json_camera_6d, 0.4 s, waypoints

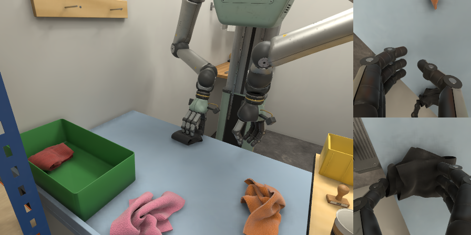R 80 55 966, -20 95 24, -59 8 -80, 85, tips 0 -52 145, 23 51 147, 0 50 147, -23 50 147. L 246 80 770, -5 90 43, -94 10 -32, 18, tips 0 18 145, 23 -17 147, 0 -17 146, -23 -17 147. Base. Camera 506, 5 -90 -44
{"right": {"position": [0.080, 0.055, 0.966], "rotation": [0.780, 0.304, -0.548, -0.593, 0.077, -0.802], "gripper": 0.085, "thumb": [0.000, -0.052, 0.145], "index": [0.023, 0.051, 0.147], "middle": [0.000, 0.050, 0.147], "ring": [-0.023, 0.050, 0.147]}, "left": {"position": [0.246, 0.080, 0.770], "rotation": [0.335, 0.426, -0.841, -0.941, 0.102, -0.323], "gripper": 0.018, "thumb": [0.000, 0.018, 0.145], "index": [0.023, -0.017, 0.147], "middle": [0.000, -0.017, 0.146], "ring": [-0.023, -0.017, 0.147]}, "base": [0.000, 0.000, 0.000]}

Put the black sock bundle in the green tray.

{"right": {"position": [0.080, 0.060, 0.967], "rotation": [0.780, 0.302, -0.548, -0.592, 0.073, -0.803], "gripper": 0.086, "thumb": [0.000, -0.052, 0.145], "index": [0.023, 0.051, 0.147], "middle": [0.000, 0.051, 0.147], "ring": [-0.023, 0.051, 0.147]}, "left": {"position": [0.246, 0.080, 0.770], "rotation": [0.335, 0.424, -0.841, -0.941, 0.114, -0.318], "gripper": 0.018, "thumb": [0.000, 0.019, 0.145], "index": [0.023, -0.017, 0.147], "middle": [0.000, -0.017, 0.146], "ring": [-0.023, -0.017, 0.147]}, "base": [0.000, -0.001, 0.000]}
